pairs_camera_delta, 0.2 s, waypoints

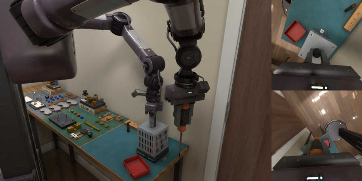R 148 96 623, 1 93 36, -94 13 -31, 29. L 81 156 935, 2 93 36, 31 -34 89, 25. Base. Camera 647, -1 -93 -36

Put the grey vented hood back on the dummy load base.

R: position x=+0 y=+0 z=+0 rotation rx=-0.1 ry=+0.0 rz=+0.0 grip=-29 | L: position x=+0 y=+0 z=+0 rotation rx=+0.0 ry=-0.1 rz=+0.1 grip=+17 | base forward=+0 left=+0 turn_left=+0.0
